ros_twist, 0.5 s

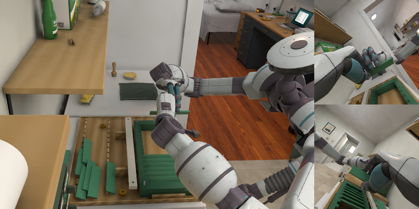R 630 -6 207, 2 76 -65, 0 65 76, 35, tips 22 29 153, 34 85 154, 9 84 154. L 672 15 216, -2 -74 -67, 1 67 -74, 0, tips 21 -47 153, 29 -67 154, 6 -67 154. Base. Camera 873 1059 825, -14 -87 -48, -99 12 7

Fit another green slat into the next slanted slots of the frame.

right_twist: {linear: {x: 0.000, y: 0.000, z: 0.000}, angular: {x: 0.00, y: 0.00, z: 0.00}}
right_gripper: {position: 0.059}
right_thumb: {thumb_x: -0.002, thumb_y: -0.019, thumb_z: 0.000}
right_index: {index_x: 0.000, index_y: 0.020, index_z: 0.000}
right_middle: {middle_x: 0.000, middle_y: 0.035, middle_z: -0.001}
left_twist: {linear: {x: 0.000, y: 0.000, z: 0.000}, angular: {x: 0.00, y: 0.00, z: 0.00}}
left_gripper: {position: 0.000}
left_thumb: {thumb_x: 0.000, thumb_y: 0.000, thumb_z: 0.000}
left_index: {index_x: 0.000, index_y: 0.000, index_z: 0.000}
left_middle: {middle_x: 0.000, middle_y: 0.000, middle_z: 0.000}
cmd_vel: {linear: {x: 0.000, y: 0.000}, angular: {z: 0.000}}
